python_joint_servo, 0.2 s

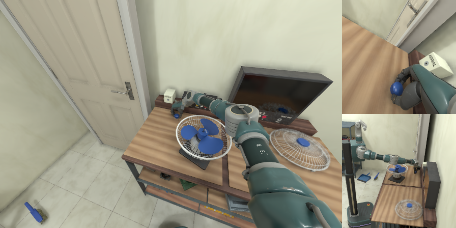R joints 81 24 -103 40 124 -43 -46, 739 -141 23, 0 -1 -100, 69 73 0, 27, tips 15 23 124, 24 66 125, 6 66 125, -10 40 63, -21 39 57. Torso joints 714. Base. Camera 137 -15 592, 74 -10 -67, -14 -99 0
arm.servo_j([1.419, 0.425, -1.803, 0.703, 2.165, -0.753, -0.796])
arm.gripper.move(0.027)
arm.move_thumb(0.015, 0.023, 0.124)
arm.move_index(0.024, 0.066, 0.125)
arm.move_middle(0.006, 0.066, 0.125)
arm.move_ring(-0.010, 0.040, 0.063)
arm.move_little(-0.021, 0.039, 0.057)
torso.move(0.714)
base.move(0.000, 0.000, 0.000)

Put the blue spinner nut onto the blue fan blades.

arm.servo_j([1.436, 0.437, -1.799, 0.723, 2.158, -0.769, -0.789])
arm.gripper.move(0.013)
arm.move_thumb(0.016, 0.039, 0.121)
arm.move_index(0.023, 0.059, 0.123)
arm.move_middle(0.006, 0.059, 0.123)
arm.move_ring(-0.010, 0.040, 0.060)
arm.move_little(-0.020, 0.040, 0.055)
